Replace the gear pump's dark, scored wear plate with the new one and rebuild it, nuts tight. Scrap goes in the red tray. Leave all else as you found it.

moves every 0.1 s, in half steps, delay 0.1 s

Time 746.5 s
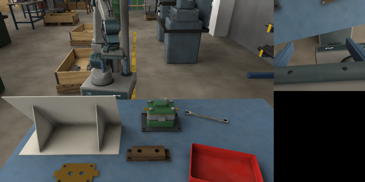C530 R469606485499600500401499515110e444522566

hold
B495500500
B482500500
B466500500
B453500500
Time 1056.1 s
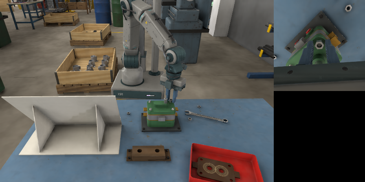C530 R540629452499600500590501457024e493526511

R500500500500428500500
R500500500500472500500
hold
R500500500500508500500
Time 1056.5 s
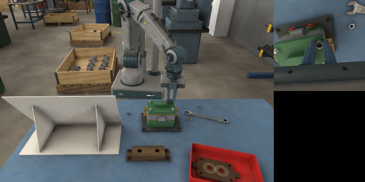C530 R540629452499600499599501489016e491526510

R500500500500550500500
R500502500500594500500
R500502500500616500500
R500502500500620500500
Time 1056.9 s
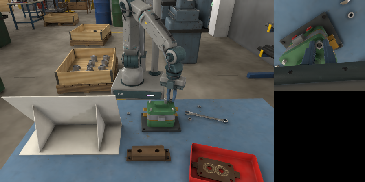C530 R540629452499600500572500430016e494526512

R500502500500620500500
R500502500500622500500
R499502499500622500500
R499502499500620500500
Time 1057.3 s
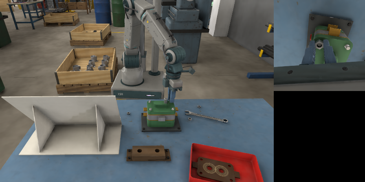C530 R540629452499600500503500400016e498525514

R499502499499620501500
R499502499499622501500
R499502499500622500500
R499502499500622500500
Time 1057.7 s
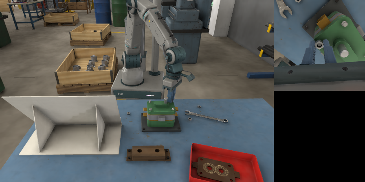C530 R540629452499600500426499433016e501524516

R499502499500620500500
R499502499500620500500
R499502499500622500500
R499502499500622500500
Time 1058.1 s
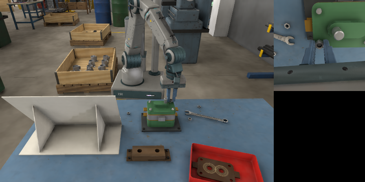C530 R540629452499600500401499514016e504524518

R499502499499622501500
R499502499499622501500
R499502499500620500500
R499502499500620500500
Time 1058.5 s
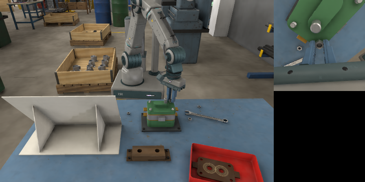C530 R540630452499600500447500585016e507524519

R499502499500622500500
R499502499499622501500
R499502499499622501500
R499500499500612500500
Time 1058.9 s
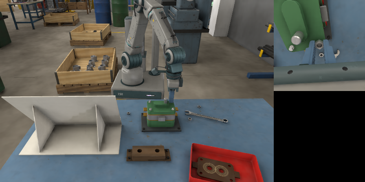C530 R540630452499600500531500595016e510524521

R499500499500572500500
R499500499499528501500
hold
R499500499500500500500
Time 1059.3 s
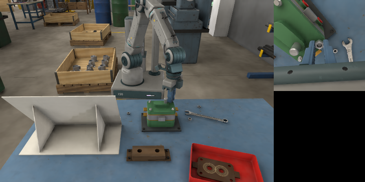C530 R540630452499600500560500580016e511524521

hold
hold
R499500499500500500510
R499500499500500500508
hold
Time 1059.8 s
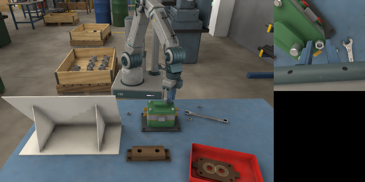C530 R539630452499600500560500580024e511524521

hold
R500500500500490500500
R500500500500450500500
R500500500500408500500
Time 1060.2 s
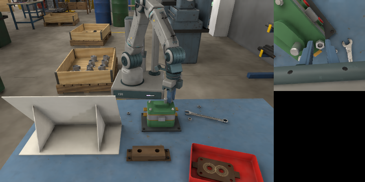C530 R540630452499600500540500592024e511524521

R500500500500384500500
R500500500500380500500
R500500500500378500500
R500500500500378500500
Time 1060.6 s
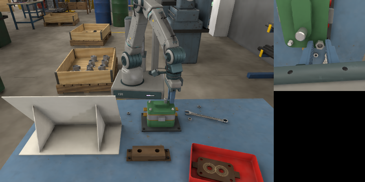C530 R540630452499600500466500594024e508524519

R499500501500378500500
R500500503500380500500
R500500500500380500500
R500500500501378501500
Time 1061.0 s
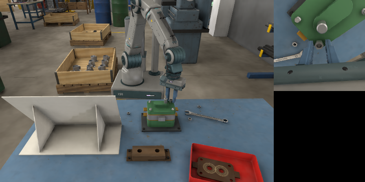C530 R540630452499600499403499524024e505524518

R500500500501378501500
R500500500501378499500
R500500500501380499500
R500500500500380500500
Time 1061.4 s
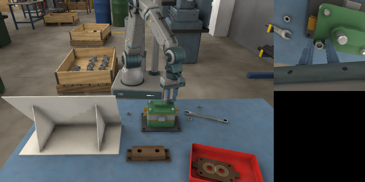C530 R540630452499600500413499450024e502524516

R500500500500378500500
R500500500500378500500
R500500500500380500500
R500500500500380500500
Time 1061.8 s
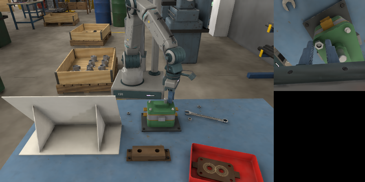C530 R540630452499600500493499400024e499525514

R499500501500378500500
R499500501500378500500
R500500500500378500500
R500500500500380500500
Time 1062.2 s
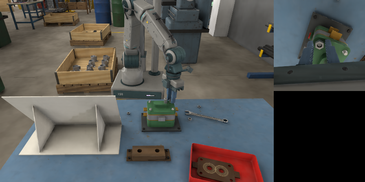C530 R540630452499600500572500431024e495525512

R500500500500380500500
R500498500500386500476
R500500500500426500500
hold
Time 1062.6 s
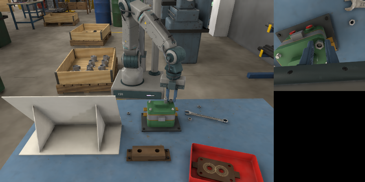C530 R540630452499600499599501487016e491526510

hold
R500500500500508500500
R500500500500548500500
R500500500500594500500
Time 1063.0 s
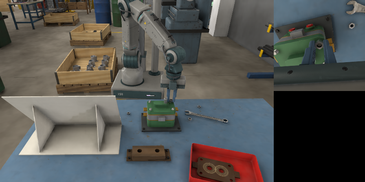C530 R540630452499600499597501476016e492526510

R500500500500616500500
R500500500500620500500
R500500500500622500500
R500500500500622500500
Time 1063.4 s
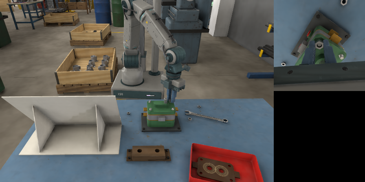C530 R540630452499600500535500406016e496525513

R500500500500620500500
R500500500500620500500
R499500499500622500500
R499500499500622500500
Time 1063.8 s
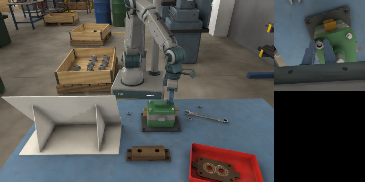C530 R540630452499600500451500413016e500525515

R499500499499622501500
R499500499499622501500
R499500499500620500500
R499500499500620500500
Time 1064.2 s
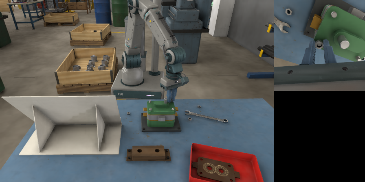C530 R540630452499600500404499471016e503524517

R499500499500622500500
R499500499500622500500
R499500499499620501500
R499500499499620501500
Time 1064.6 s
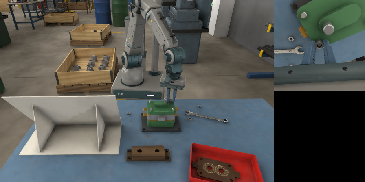C530 R540630452499600500422500563016e506524518

R499500499500622500500
R499500499500622500500
R499500499499622501500
R499500499499620501500
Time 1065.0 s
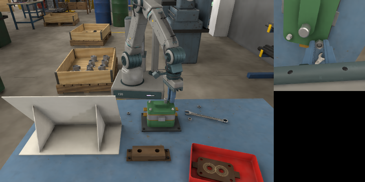C530 R540630452499600500488500599016e509524520

R499500499500620500500
R499500499500614500500
R499500499499574501500
R499500499499528501500
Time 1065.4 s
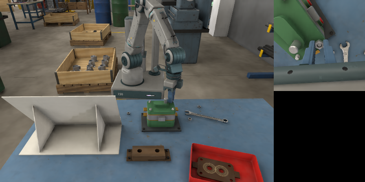C530 R540630452499600500558500581016e512524521

hold
R499500499500500500500
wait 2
R499500499500500500510
R499500499500500500508
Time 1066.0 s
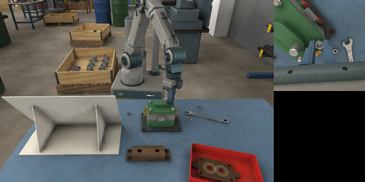C530 R540630452499600500560500580016e512524521

hold
hold
R500500500500490500500
R500500500500450500500
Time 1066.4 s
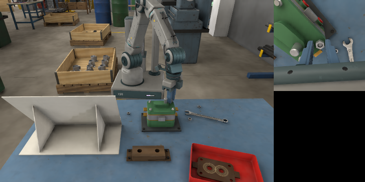C530 R540630452499600500558500581024e512524521

R500500500500408500500
R500500500500384500500
R499500501500378500500
R499500501500378500500
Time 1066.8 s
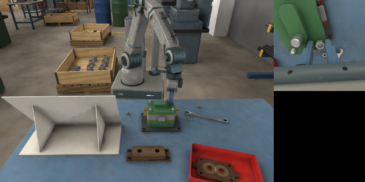C530 R540630452499600500498500600024e509524520

R501500501500380500500
R500500500500380500500
R500500500500378500500
R500500500500378500500
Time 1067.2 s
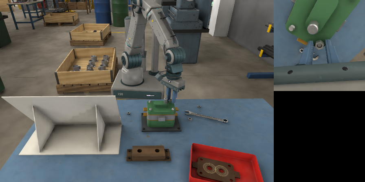C530 R540630452499600499422500563024e506524518

R500500500501378501500
R500500500501380501500
R500500500501380499500
R500500500501378499500
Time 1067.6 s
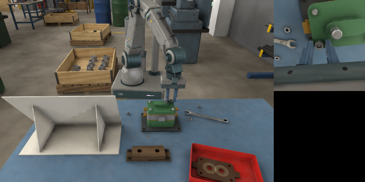C530 R540630452499600500404499471024e503524517

R500500500500378500500
R500500500500378500500
R499500501500380500500
R499500501500380500500
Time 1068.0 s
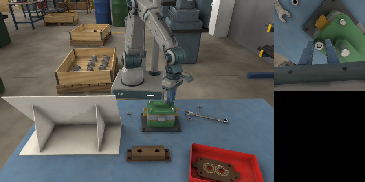C530 R540630452499600500452499412024e500525515

R500500500500378500500
R500498500500378500500
R500500500500380500500
R500500500500380500500
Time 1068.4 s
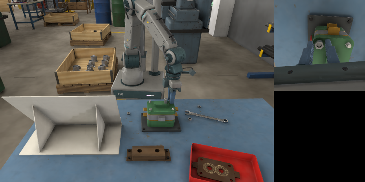C530 R540630452499600500536500407024e496525513

R500500500500378500500
R500500500500378500500
R499500501500388500476
R500500500500428500500
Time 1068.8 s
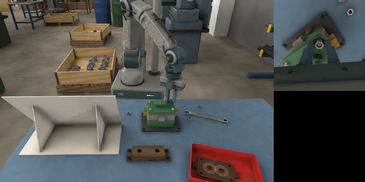C530 R540630452499600499594501467024e492526510

R500500500500472500500
hold
R500500500500508500500
R500500500500548500500
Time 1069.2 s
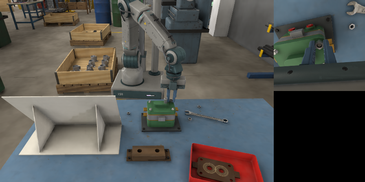C530 R540630452499600499599501487016e491527510

R500500500500592500500
R500500500500616500500
R499500499500622500500
R499500499500622500500
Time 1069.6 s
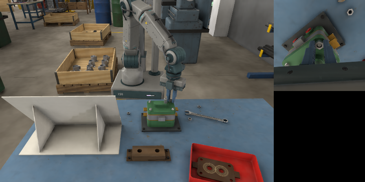C530 R540630452499600500564500423016e495526512

R499500499499622501500
R499500499499620501500
R499500499500620500500
R499500499500622500500
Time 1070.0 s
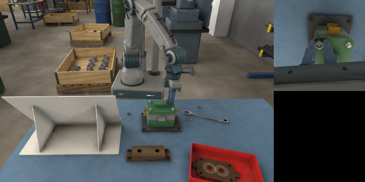C530 R540630452499600500493500400016e499525514

R499500499500622500500
R499500499500620500500
R499500499500620500500
R499500499499622501500
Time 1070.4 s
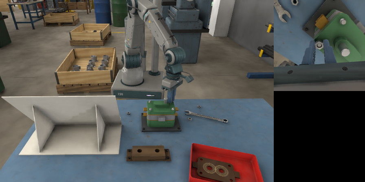C530 R540630452499600500419499441016e502524516

R499500499499622501500
R499500499500622500500
R499500499500622500500
R499500499500620500500
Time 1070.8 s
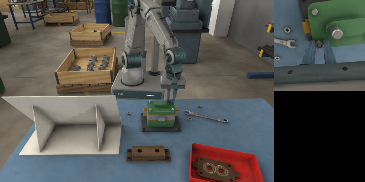C530 R540630452499600500403499525016e506524518

R499500499499620501500
R499500499499622501500
R499500499500622500500
R499500499500620500500
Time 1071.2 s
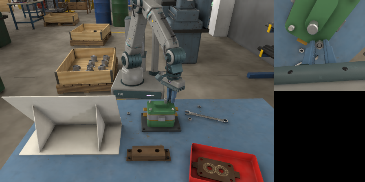C530 R540630452499600500457500590016e509524519

R499500499499620501500
R499500499499622501500
R499500499499614501500
R499500499499572501500
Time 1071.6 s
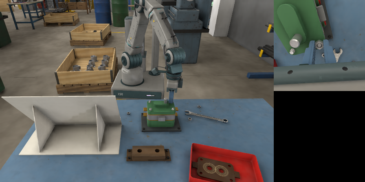C530 R540630452499600500549500587016e511524521

R499500499499528501500
hold
hold
R499500499500500500510
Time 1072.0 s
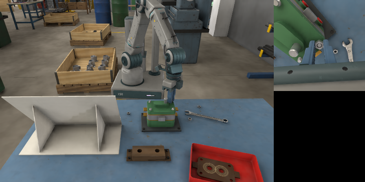C530 R540630452499600500560500580016e512525521

R499500499500500500508
R500500500500490500500
R500500500499450501500
R500500500500408500500
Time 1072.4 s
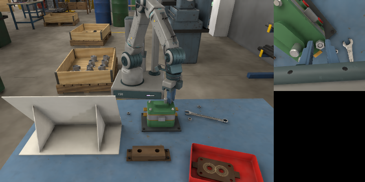C530 R540630452499600500555500583024e511525521

R500500500500384500500
R500500500500378500500
R499500501500378500500
R500500500501380499500
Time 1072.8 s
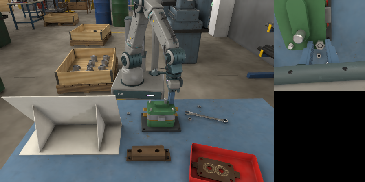C530 R540630452499600499476500597024e508524519

R500500500501380499500
R500500500500378500500
R500500500500378500500
R500500500500378500500
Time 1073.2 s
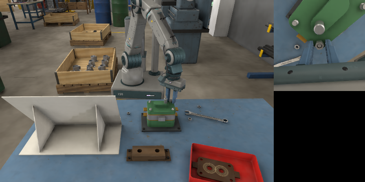C530 R540630452499600499410500544024e505524518

R500500500500380500500
R499500501500380500500
R499500501501378501500
R500500500501378501500
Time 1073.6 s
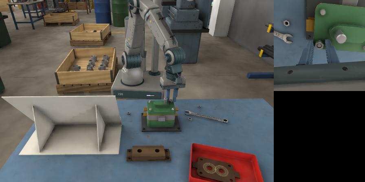C530 R540630452499600499408499460024e502524516

R501500499500378500500
R500498500500380500500
R499498501500380500500
R500500500500378500500
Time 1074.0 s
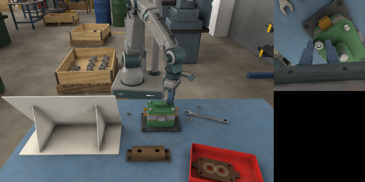C530 R540630452499600499482499402024e499525514

R500500500501378499500
R500500500500380500500
R499500501500380500500
R499500501500378500500
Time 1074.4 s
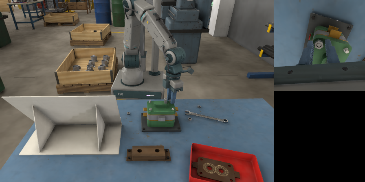C530 R540630452499600499555500416024e495526512

R500500500500378500500
R500500500500386500476
R500500500500428500500
R500500500500472500500
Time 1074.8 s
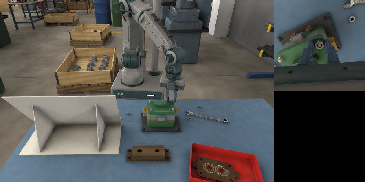C530 R540630452499600499599501484017e491527510

hold
R500500500500508500500
R500500500500550500500
R500500500500594500500
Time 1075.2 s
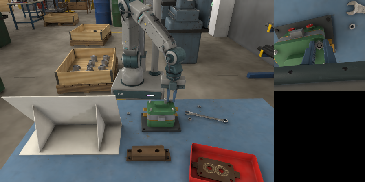C530 R540630452499600499599501484016e492526510

R500500500500616500500
R500500500500620500500
R500500500500622500500
R500500500500622500500
